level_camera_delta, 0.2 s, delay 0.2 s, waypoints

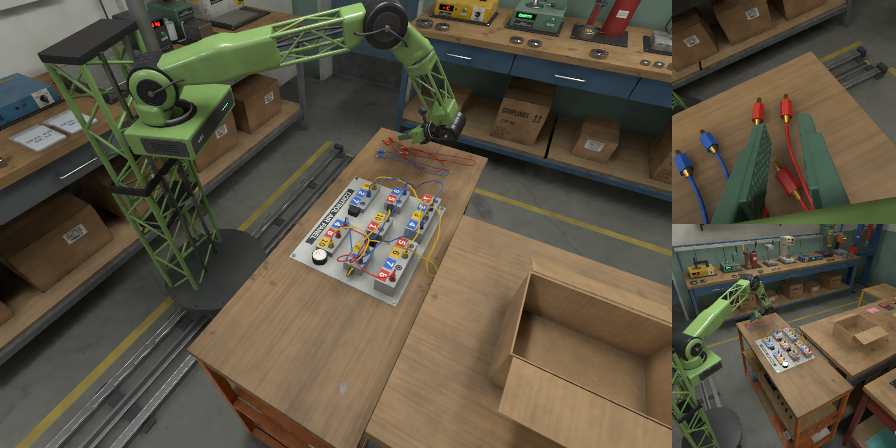R 271 839 1292, -60 54 58, 70 0 72, 26. Base. Camera 883, 0 73 68, 100 0 0

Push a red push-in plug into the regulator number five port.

R488503512500500500500 B500500500
